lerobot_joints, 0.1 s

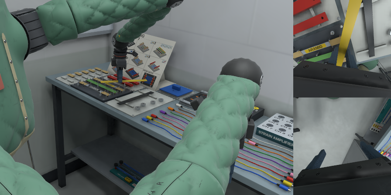R joints 82 30 -79 107 -95 98 -104, 721 -5 1073, 0 0 -100, 0 100 0, 110. L joints 109 34 111 107 -98 -56 69, 222 893 908, 0 -1 -100, 42 -91 1, 24. Torso joints 723. Base. Camera 636 -671 1500, -15 91 -39, 98 19 5
{"right_j1.pos": 82.4, "right_j2.pos": 29.8, "right_j3.pos": -79.2, "right_j4.pos": 106.7, "right_j5.pos": -94.7, "right_j6.pos": 98.3, "right_j7.pos": -104.1, "right_grip.pos": 100, "left_j1.pos": 109.4, "left_j2.pos": 34.0, "left_j3.pos": 111.2, "left_j4.pos": 106.9, "left_j5.pos": -97.6, "left_j6.pos": -55.5, "left_j7.pos": 69.5, "left_grip.pos": 22, "t1.pos": 723.3, "forward.pos": 0.0, "left.pos": 0.0, "turn_left.pos": 0.0}

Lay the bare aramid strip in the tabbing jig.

{"right_j1.pos": 82.4, "right_j2.pos": 29.9, "right_j3.pos": -79.2, "right_j4.pos": 106.7, "right_j5.pos": -94.7, "right_j6.pos": 98.3, "right_j7.pos": -104.2, "right_grip.pos": 100, "left_j1.pos": 109.8, "left_j2.pos": 37.2, "left_j3.pos": 109.9, "left_j4.pos": 104.6, "left_j5.pos": -98.5, "left_j6.pos": -55.7, "left_j7.pos": 54.5, "left_grip.pos": 17, "t1.pos": 723.3, "forward.pos": 0.0, "left.pos": 0.0, "turn_left.pos": 0.0}
